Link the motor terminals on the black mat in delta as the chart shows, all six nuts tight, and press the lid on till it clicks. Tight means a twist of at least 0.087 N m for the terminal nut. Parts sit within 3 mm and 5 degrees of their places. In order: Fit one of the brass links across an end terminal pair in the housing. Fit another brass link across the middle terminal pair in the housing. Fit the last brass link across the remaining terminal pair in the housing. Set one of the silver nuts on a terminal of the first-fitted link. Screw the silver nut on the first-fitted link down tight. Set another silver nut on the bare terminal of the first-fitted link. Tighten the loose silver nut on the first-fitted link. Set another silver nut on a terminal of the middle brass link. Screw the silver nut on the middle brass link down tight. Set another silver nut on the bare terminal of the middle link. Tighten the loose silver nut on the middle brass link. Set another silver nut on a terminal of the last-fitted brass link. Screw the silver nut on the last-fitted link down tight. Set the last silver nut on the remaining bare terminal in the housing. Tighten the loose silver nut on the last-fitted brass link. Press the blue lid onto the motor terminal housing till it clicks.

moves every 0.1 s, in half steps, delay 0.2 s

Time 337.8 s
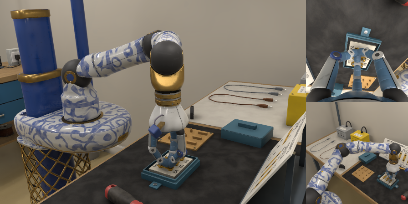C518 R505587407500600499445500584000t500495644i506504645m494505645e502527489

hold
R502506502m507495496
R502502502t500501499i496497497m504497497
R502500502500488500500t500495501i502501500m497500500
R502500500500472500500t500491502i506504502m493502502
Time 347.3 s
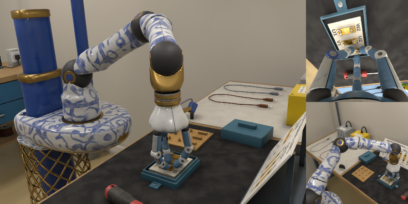C518 R505588407500600500545500410015t500484647i513507647m487508646e493511487

R500498500500386500500e482480492
R500498500500386500500
R500500500500388502500
R500500500500388502500e482482490
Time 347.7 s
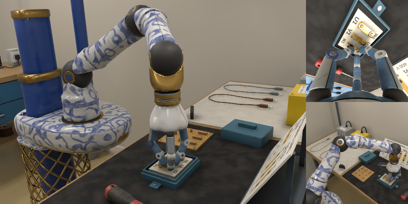C518 R505587407500600500596500471015t500484647i513507647m487508646e489506485

R500500500500388502500
R500500500500388500500
R500498500500388500500e478482490
R500500500500386500500
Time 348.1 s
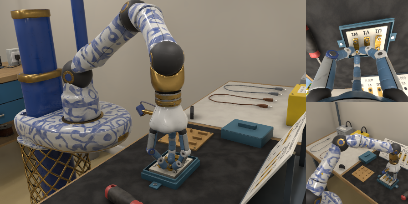C518 R505588407500600500587500549015t500484647i513507647m487508646e485502483

R500500500500394502500
R498500500500432500500
hold
R500500500500496500500
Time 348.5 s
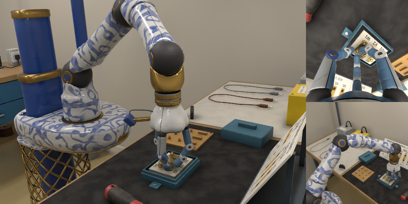C518 R505588407500600500535500594015t500484647i513507647m487508646e480499480

hold
R500500500500504500500t500504500i497499500m502499500
R500500500500518500500t500506500i495498500m504498500
R500498500500528500500t500506499e512506506
R500498500500522500500t500506500i495497500m504498500
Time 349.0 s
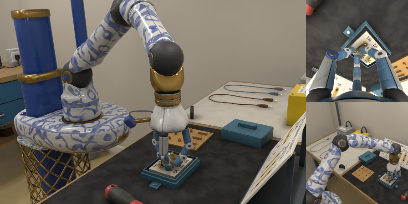C518 R505588407500600500536500593012t500487647i512507647m488507646e480499480

Rt500505500i495497500m504497500
R500502500500502500500t500499500i499499500m504497500
R500504500500504500500t500499499i500500499m504497500
R500508500500516500500t500505498i495497497m503498498
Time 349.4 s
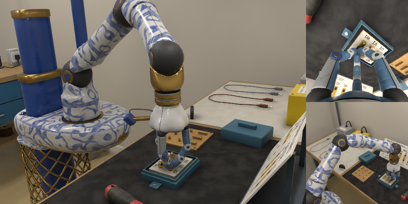C518 R505587407500600500547500588002t500492647i508505648m492505647e482499481

R500510500500534500500t500509497i490495495m506497496
R500508500500564500500
R500510500500592500500m505497497e522520510
R500510500500608500500t500505498i492495496m506496496e526524512
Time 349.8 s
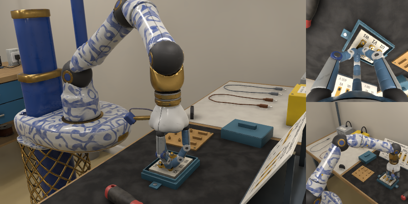C518 R505587407500600500562500579000t500495646i507503646m494504646e483500482

R500510500500610500500t500505497i491495495m507496495e526524510
R500510500500610498500t500506496i490494494m509495494e524524508
R500510500500610498500t500507496i489493493m509494494e522522508
R500510498500610500500e522526506
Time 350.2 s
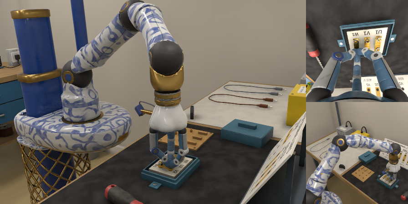C518 R505587407500600500599500515000t500496646i506504646m494504646e488504484

R500510498502610500500e522526506
R500510500502612500500e522528506
R500510500500612500500e520526506
R500510500500610500500e520526506
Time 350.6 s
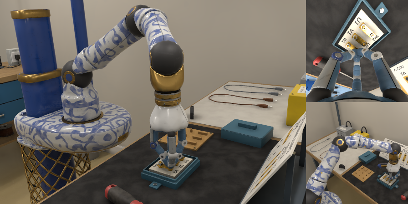C518 R505588407500600500581500441000t500496645i506504646m494504645e492509486

R500510500500610500500e520526506
R500510500500610500500e518526504
R500510500500610500500e516526504
R500510500500610500500e516528504
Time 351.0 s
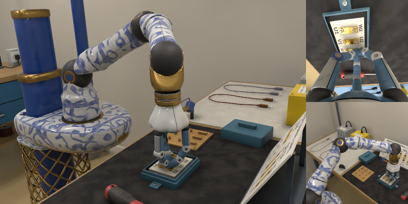C518 R505588407500600500515500401000t500496645i505504646m494504645e495513487

R500510500500610500500e516528504
R500510500500610500500e514526502
R500510500500602500500e512524502
R500510500500566500500e508516502
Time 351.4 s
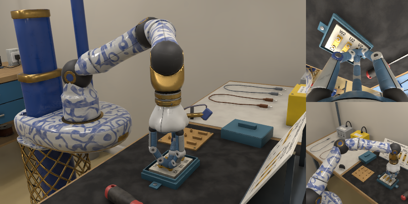C518 R505588407500600500441500420000t500496645i505504646m494504645e498518488

R500510502500528500500e506510500
hold
hold
R500514500t500510495i486491491m513492492
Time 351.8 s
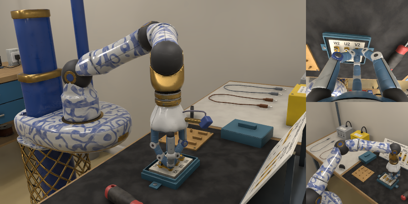C518 R505588407500600499414500449000t500496645i505504646m494504645e499520488

R500516500t500518489i477486482m522487483
R500520500502502500500t500522485i472483476m527484477
R500522500502508500500t500523484i471482474m528484475
R500524500502520500500m529483474
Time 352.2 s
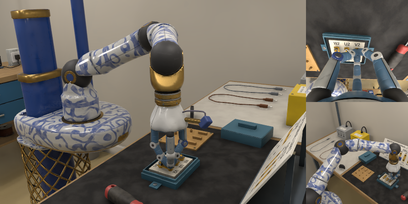C518 R505588407500600499414500449000t500496645i505504646m494504645e499520488

R500524500502532500500t500524483i470481473
R500524500502536502500t500525482i469481471m530482472
R500524502502538502500
R500524502502538500500m531482472
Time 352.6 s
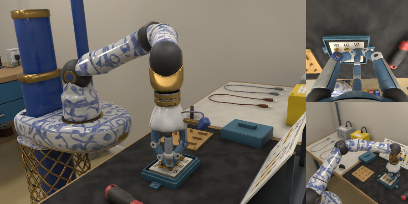C518 R505588407501600500407501464000t500496645i505504646m494504645e499521488

R500524502502538500500e508518502
R500524502502538500500e510522502
R500524502502538502500
R500524502502538502500
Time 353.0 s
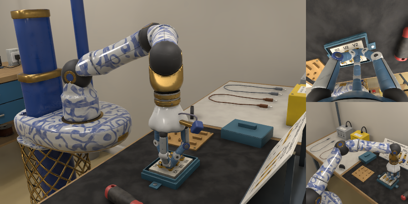C518 R505588407501600499401501490000t500496645i505504646m494504645e500522488

R500524502502538502500
R500524502502538500500
R500524500502538500500
R500524500502538500500
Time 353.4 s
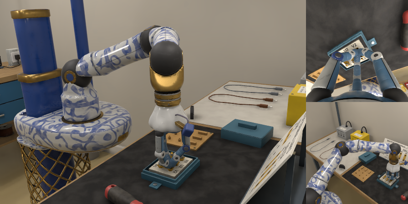C518 R505588407500600499401500517000t500496645i505504646m494504645e500523489

R500524500502538500500e508522500
R502524502502538500500
R502524502502538502500
R502524502502538502500
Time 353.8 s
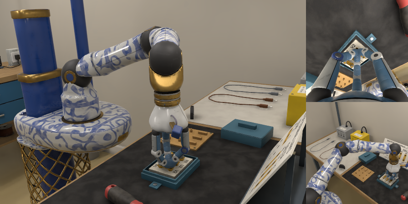C518 R505588407501600499410501543000t500496645i505504646m494504645e501525489

R502524502502538500500
R500524502502538500500
R500524500502538500500
R502524500502538500500i468481470e506520500
